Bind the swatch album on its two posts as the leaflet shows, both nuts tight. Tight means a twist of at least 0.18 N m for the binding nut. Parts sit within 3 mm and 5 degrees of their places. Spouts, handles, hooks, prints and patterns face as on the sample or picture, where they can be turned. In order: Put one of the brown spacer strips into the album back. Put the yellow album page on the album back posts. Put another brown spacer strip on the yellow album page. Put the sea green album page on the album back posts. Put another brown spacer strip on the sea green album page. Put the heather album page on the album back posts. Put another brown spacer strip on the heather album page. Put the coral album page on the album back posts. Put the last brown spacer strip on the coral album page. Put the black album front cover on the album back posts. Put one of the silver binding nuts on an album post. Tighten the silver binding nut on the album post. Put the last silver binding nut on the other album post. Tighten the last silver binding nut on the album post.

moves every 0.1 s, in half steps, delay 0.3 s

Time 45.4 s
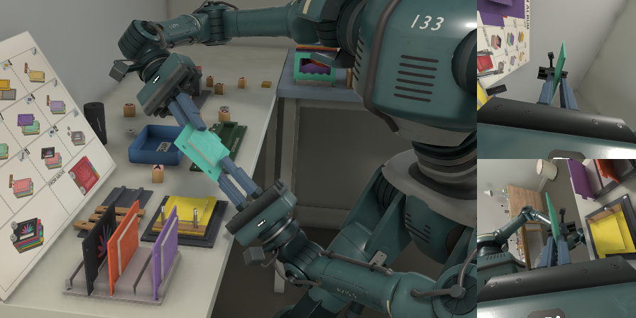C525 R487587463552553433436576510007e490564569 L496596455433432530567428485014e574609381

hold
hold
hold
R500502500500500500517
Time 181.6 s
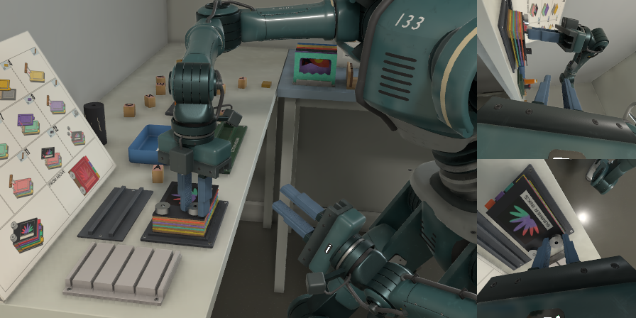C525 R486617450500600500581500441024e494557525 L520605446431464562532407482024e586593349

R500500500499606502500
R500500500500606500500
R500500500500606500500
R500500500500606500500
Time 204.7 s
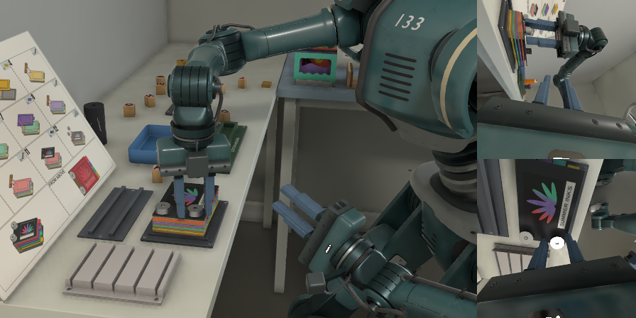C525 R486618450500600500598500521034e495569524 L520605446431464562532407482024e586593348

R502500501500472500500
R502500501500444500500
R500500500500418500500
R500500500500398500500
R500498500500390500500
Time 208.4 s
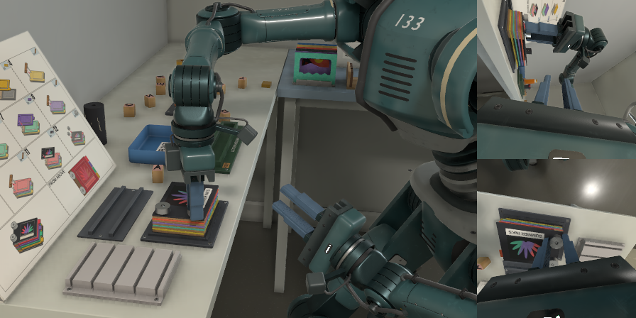C525 R486618450500600500511500401024e494558525 L520605446431464562532407482024e586593348

R500500500499606502500
R500500500500606500500
R500500500500608500500
R500500500499608502500
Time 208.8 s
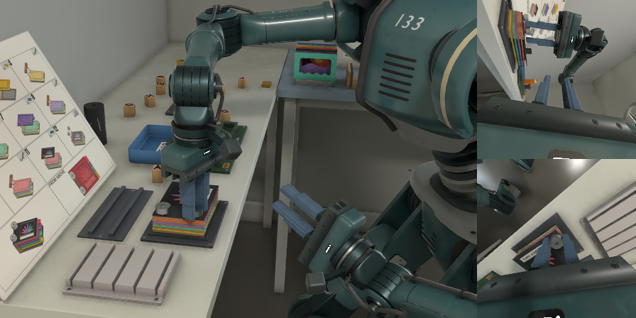C525 R486618450500600500437500422024e494559525 L520605446431464562532407482024e586593348

R500500500499606502500
R498500499500606500500
R498500499500606500500
R498500499501608502500
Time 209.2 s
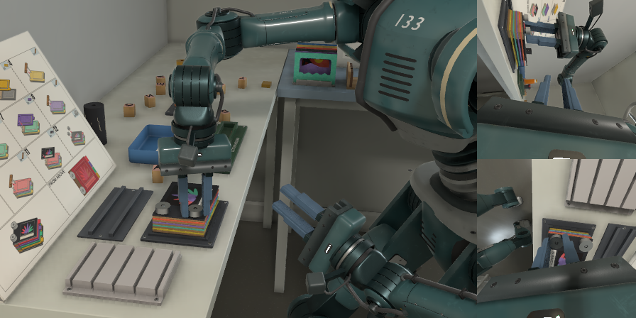C525 R486618450500600500400500491024e494561525 L520605446431464562532407482024e586593348

R498500499501608502500
R498500499499608502500
R498500499499606502500
R498500499501606502500
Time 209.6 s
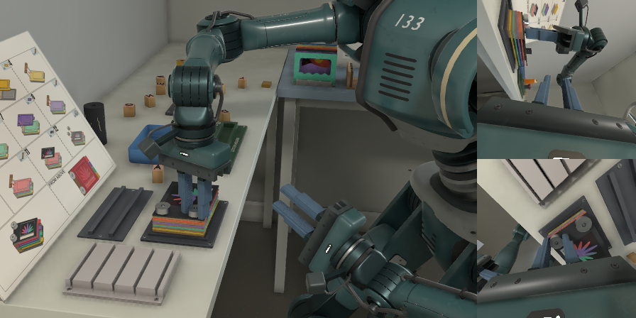C525 R486618450500600500423501564024e494562525 L520605446431464562532407482024e586593348

R498500499501606502500
R498500499499608502500
R498500499499608502500
R498500499499606502500
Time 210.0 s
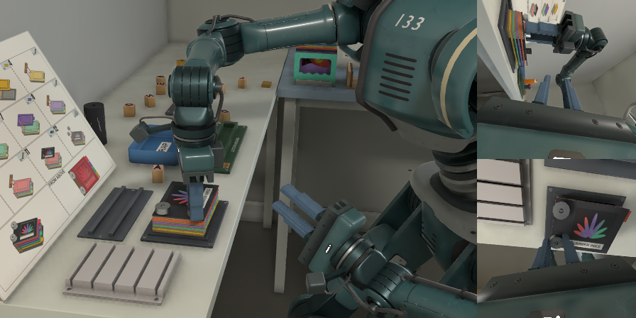C525 R486618450500600500492500600024e494564525 L520605446431464562532407482024e586593348

R498500499499606502500e501502498
R498500499499608502500
R498500499500604500500
R498500499500580500500
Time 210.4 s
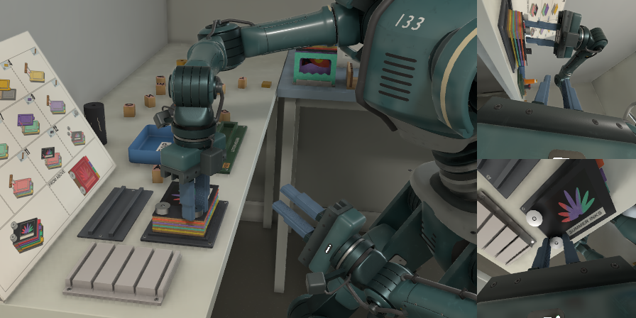C525 R486618450500600500565500576024e495566525 L520605446431464562532407482024e586593348

R500500500500552500510
R500500500499526502500
hold
hold
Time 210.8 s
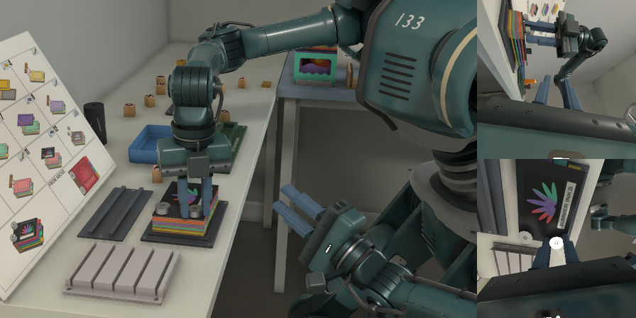C525 R486618450500600500598500520024e495568524 L521605446431464562532407482024e586593349

hold
hold
R500500500501472498500
R500500500501442498500
R500500500500418500500
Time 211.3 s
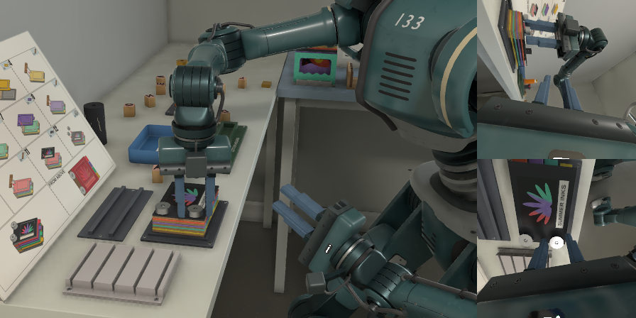C525 R486618450500600499599501512034e495568525 L520605446431464562532407482024e586593349

R500500500500400500500
R500500500500390500500
R500500500500388500500
R500500500500390500500
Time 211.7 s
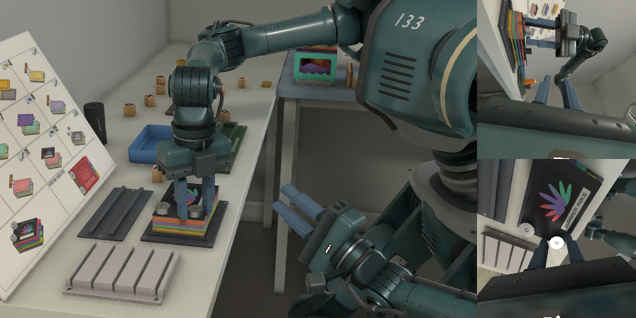C525 R486618450500600500583500556034e495567525 L520605446431464562532407482024e586593349

R500500500500390500500
R500500500500388500500
R500500500500388500500
R500500500501388498500
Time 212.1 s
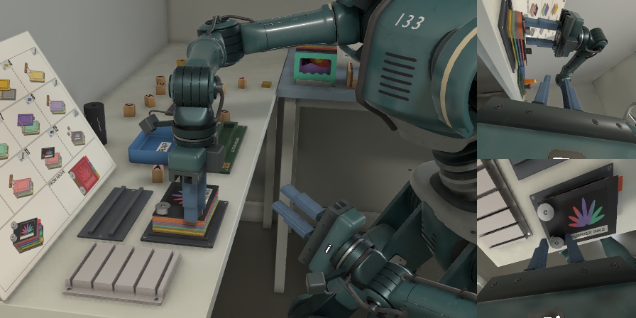C525 R486618450500600500515500599034e495564525 L520605446431464562532407482024e586593349

R500500500502388499500
R500500500500390500500
R500500500500390500500
R499500502500388500500
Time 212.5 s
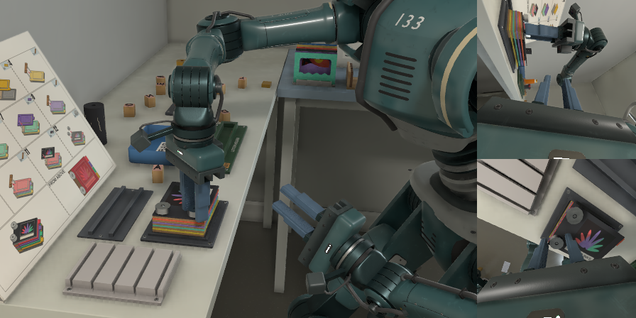C525 R486618450500600500437500578034e494562525 L520605446431464562532407482024e586593349

R500500500500388500500
R500500500501390498500
R500500500501390498500
R500500500500388500500
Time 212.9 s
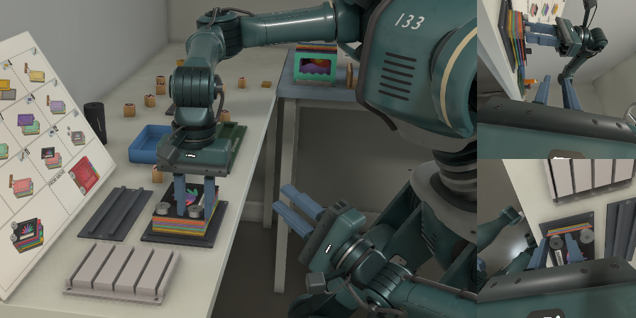C525 R486618450500600500400500506034e494561525 L520605446431464562532407482024e586593349

R500500500500388500500
R500500500501388498500
R500500500501390498500
R500500500500390500500
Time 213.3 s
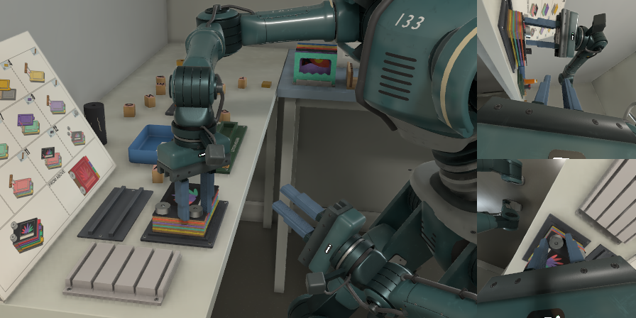C525 R486618450499600500428499431034e494559525 L520605446431464562532407482024e586593349

R500498500500390500500
R500498500500396500500
R498500499500406500500
R498500501500426500500
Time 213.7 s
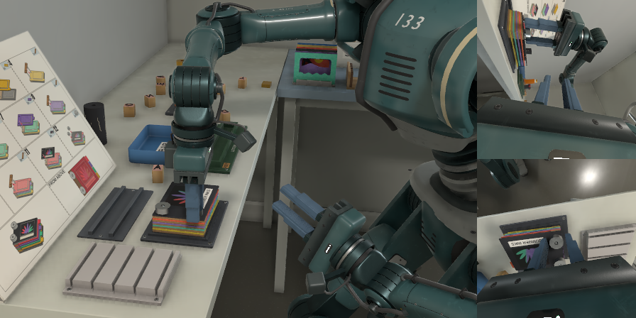C525 R486618450500600500501500400034e494558525 L520605446431464562532407482024e586593349

R500500500500450500500
R500500500500474500500
hold
R500500500
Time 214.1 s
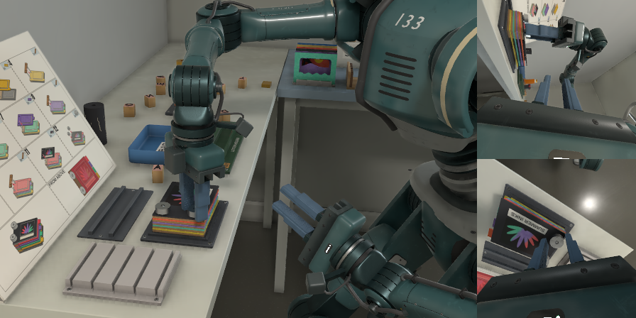C525 R486618450500600499559500420034e494557525 L520605446431464562532407482024e586593349

R500500500500500500487
hold
hold
hold
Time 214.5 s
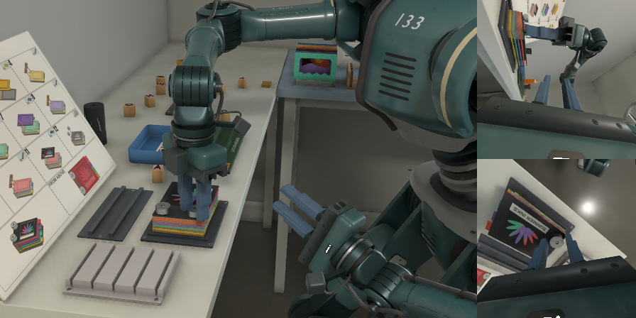C525 R486618450500600499565500424033e494557525 L520605446431464562532407482024e586593349

R500500500502504501500
R500500500502522501496
R500500500500546500500
R500500500500574500500
R500500500500592500500
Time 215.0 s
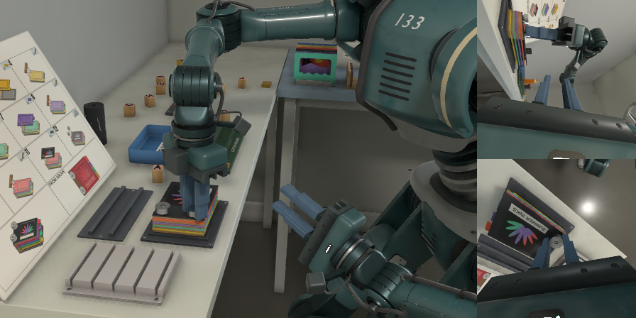C525 R486618450500600500565500424024e494557525 L520605446431464562532407482024e586593349

R500500500500602500500
R500500500500604500500
R500500500500606500500
R500500500499604502500
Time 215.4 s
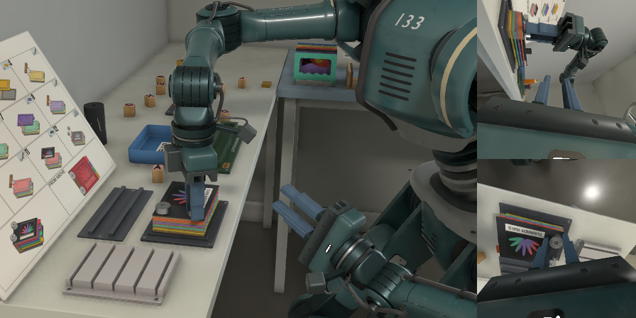C525 R486618450500600500520500402024e494558524 L520605446431464562532407482024e586593349

R500500500499604502500
R500500500498606501500
R501500498499606502500
R501500498500606500500
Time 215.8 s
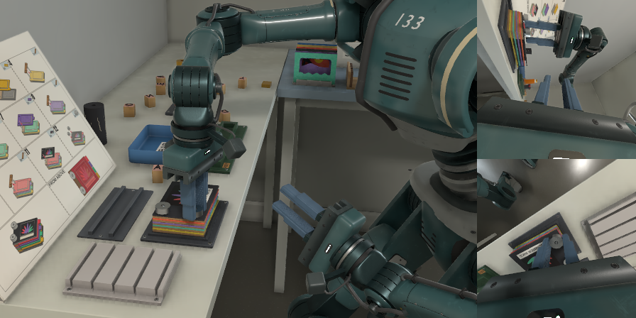C525 R486618450500600500446500416024e494559524 L520605446431464562532407482024e586593349

R501500498499604502500
R501502498499604502500
R499502498499606502500
R499502498499606502500
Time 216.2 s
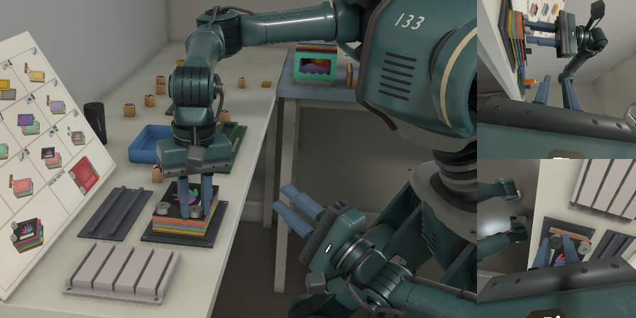C525 R486618450500600500402500478024e494560524 L520605446431464562532407482024e586593349

R499502498499606502500
R498502499499606502500
R498502499499604502500
R498502499499604502500
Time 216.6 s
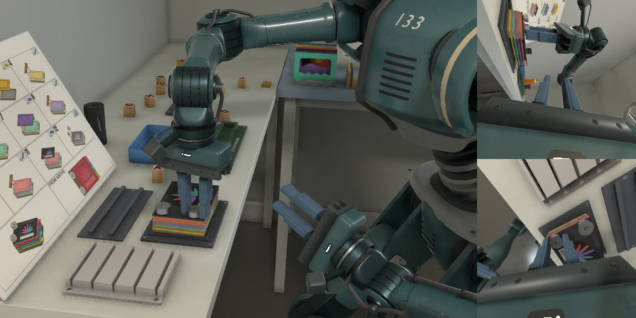C525 R486618450500600500415500552024e494562524 L521605446431464562532407482024e586593349

R498502499499596502500
R498502499499584502500
R498502499499570502500
R498502499499558502500
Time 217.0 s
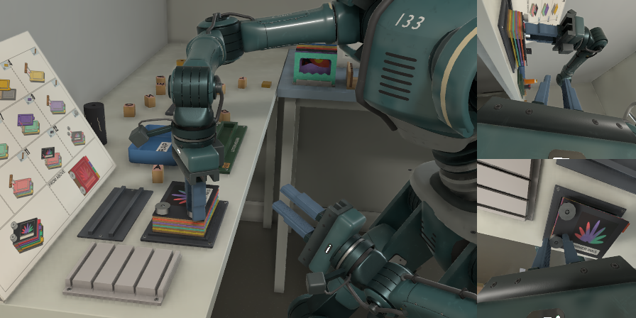C525 R486618450501600500475500597024e494563525 L521605446431464562532407482024e586593349

R498502499499548502500
R498502499499540502500
R498502499500532500500
R498502499500524500500
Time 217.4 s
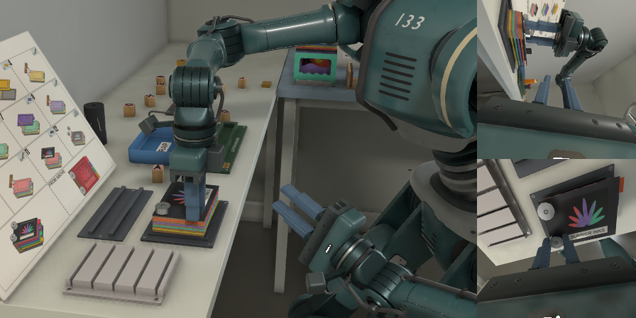C525 R486618450500600500528500596024e495565525 L521605446431464562532407482024e586593349

R498502499500514500500
hold
hold
R498502499500502500526
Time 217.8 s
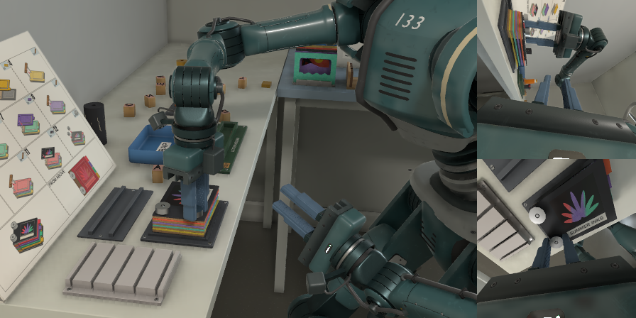C525 R486618449500600500549500587024e495565525 L521605446431464562532407482024e586593349

hold
hold
hold
hold
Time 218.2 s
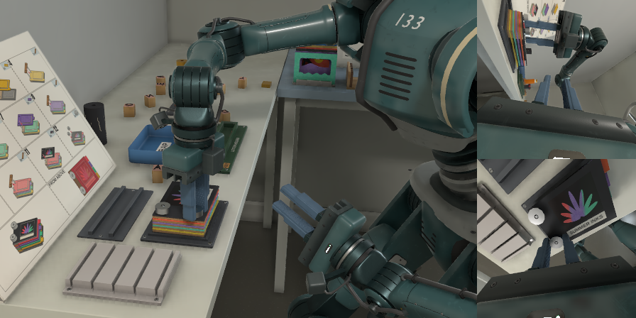C525 R486618450500600500551500586026e495566525 L521605446431464562532407482024e586593349

hold
R500498500
R500494500
R500484500
R501456502
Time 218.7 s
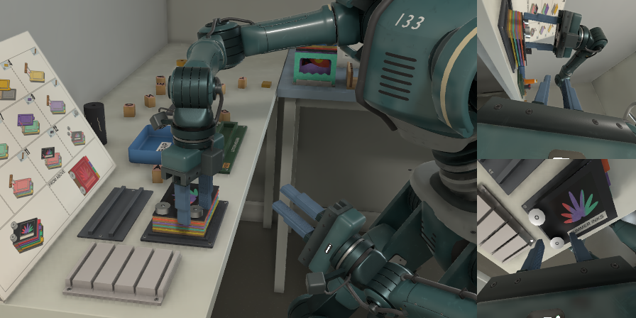C525 R486619449500600500552500586050e495566524 L520605446431464562532407482024e586593349

R505430505
R514424516
R527434529
R536442541
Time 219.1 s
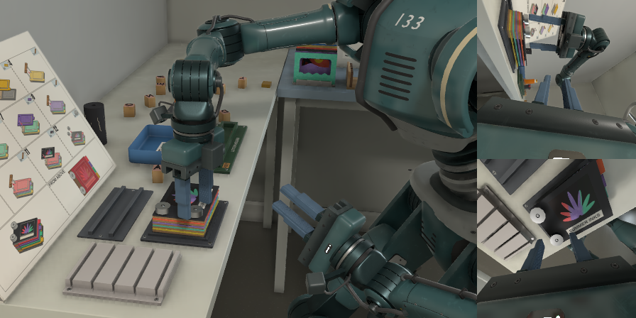C525 R486614450500600500552500586050e494563525 L520605446431464562532407482024e586593349

R537446544e499462539
R530462533e499458533
R517478519e501470517
R508492509e501484511
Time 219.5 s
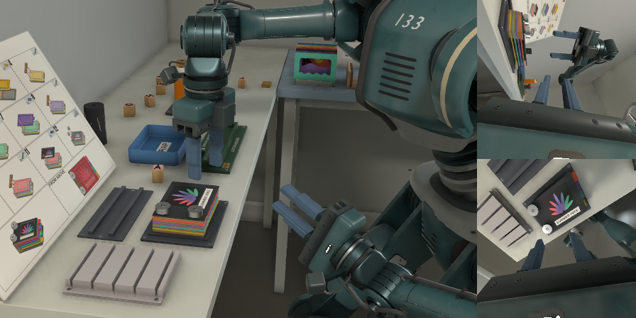C525 R491599455500600500552501586050e494557530 L520605446431464562532407482024e586593349

Re500496500
hold
hold
hold
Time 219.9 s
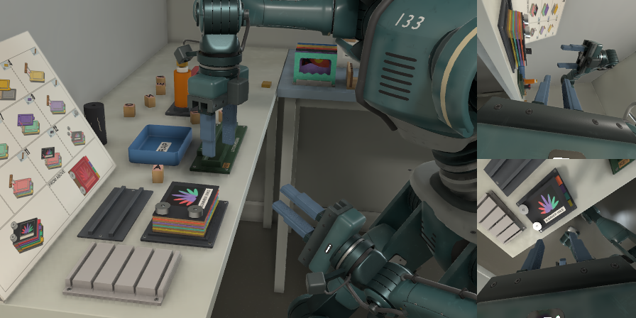C525 R496594461500600500552500586050e494550535 L520605446431464562532407482024e586593348

hold
hold
hold
hold
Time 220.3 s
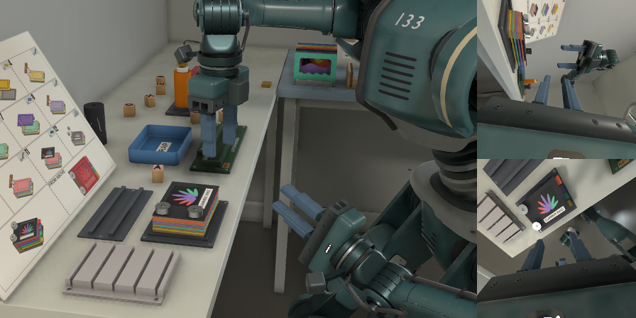C525 R496594460500600500552500586050e494550535 L520605446431464562532407482024e586593349

hold
hold
hold
hold
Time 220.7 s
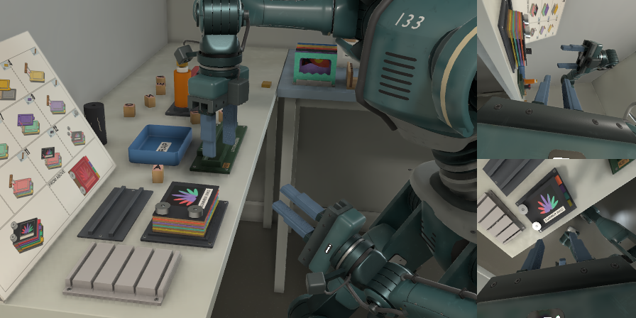C525 R496594460500600500552500586050e494550535 L520605446431464562532407482024e586593349

hold
hold
hold
hold
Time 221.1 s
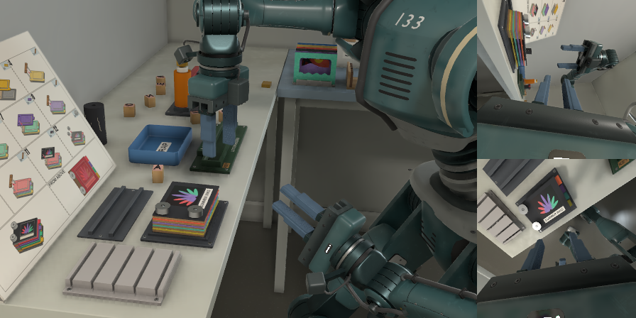C525 R496594460500600500552500586050e494550535 L520605446431464562532407482024e586593349

done
